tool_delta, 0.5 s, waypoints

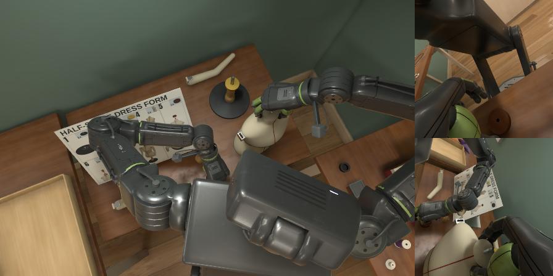R 169 766 273, 1 100 0, -98 0 18, 40, tips 15 18 124, 23 74 125, 5 72 125, -10 42 56, -22 41 51. L 6 1049 126, 0 100 0, -42 0 91, 66, tips 15 -6 125, 24 -88 126, 6 -87 125, -10 -40 66, -22 -39 60. Base. Camera 1109, -1 97 26, 100 1 0

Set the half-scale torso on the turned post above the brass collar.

R476519422499500506485t502529492i499484496m500486495r499501499l500501500 L500500500500500500499t500500500i501500500m500500500r500500500l500500500
